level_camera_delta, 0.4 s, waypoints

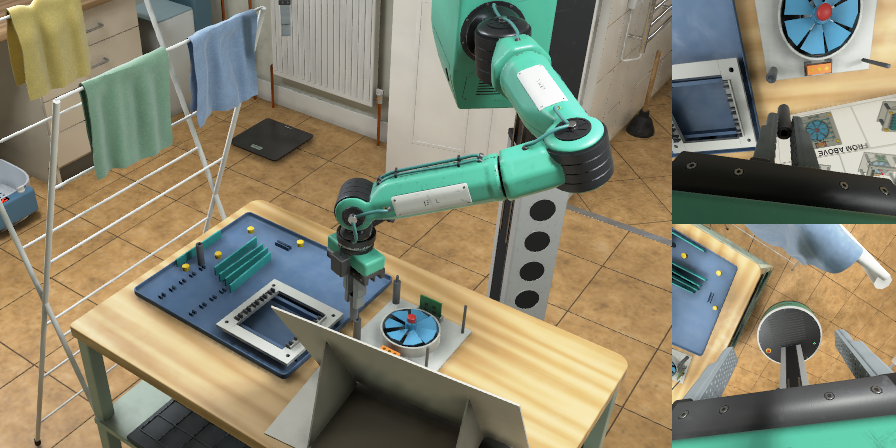R -110 721 1817, 0 100 0, -6 0 100, 110. L 40 1011 1195, 0 100 -1, 60 0 -80, 15. Base. Camera 2018, 0 58 82, 100 -1 0

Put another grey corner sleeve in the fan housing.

R500500500500500500500 L636511443500495500493 B500500500
